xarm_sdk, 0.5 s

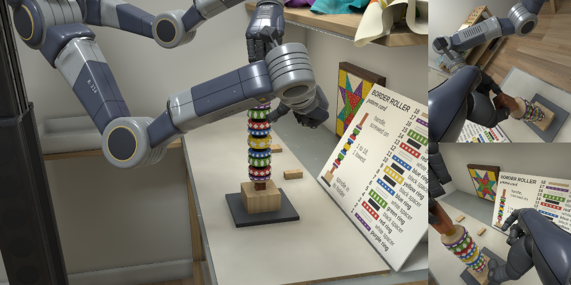R 538 -281 270, -24 67 -70, 94 34 0, 38, tips 15 10 114, 15 83 115, 6 43 74, -10 40 66, -22 39 59. L 499 -189 351, 0 0 -100, 43 90 0, 11, tips 15 -28 124, 16 -63 125, 6 -45 63, -10 -43 56, -22 -42 50. Base. Camera 290 -1111 544, 10 93 -35, 99 -13 -5
right.set_servo_cartesian([538.3, -280.9, 270.3, 180.0, -45.4, 110.0])
right.set_gripper_position(334)
right.move_thumb(15.3, 10.4, 114.1)
right.move_index(15.3, 83.0, 114.8)
right.move_middle(6.3, 43.2, 73.9)
right.move_ring(-10.0, 40.1, 66.0)
right.move_little(-21.5, 38.6, 59.2)
left.set_servo_cartesian([498.9, -188.9, 351.4, 179.8, -0.2, 154.3])
left.set_gripper_position(95)
left.move_thumb(15.3, -28.2, 124.3)
left.move_index(16.4, -63.3, 125.3)
left.move_middle(6.4, -44.5, 62.9)
left.move_ring(-10.4, -43.3, 55.6)
left.move_little(-22.0, -41.6, 50.4)
base.move(0.0, 0.0, 0.0)

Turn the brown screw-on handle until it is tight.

right.set_servo_cartesian([538.1, -280.7, 270.4, 180.0, -45.4, 110.0])
right.move_thumb(14.9, 10.8, 114.0)
right.move_index(14.6, 82.9, 114.9)
right.move_middle(6.3, 43.2, 74.1)
right.move_ring(-10.0, 40.0, 65.6)
right.move_little(-21.4, 38.4, 59.1)
left.set_servo_cartesian([498.5, -188.8, 351.7, 179.8, -0.3, 144.8])
left.set_gripper_position(0)
left.move_thumb(17.2, -50.5, 117.1)
left.move_index(19.0, -42.8, 117.4)
left.move_middle(6.4, -44.6, 62.9)
left.move_ring(-10.6, -43.7, 55.3)
left.move_little(-21.3, -40.6, 51.1)
base.move(0.1, 0.0, 0.0)
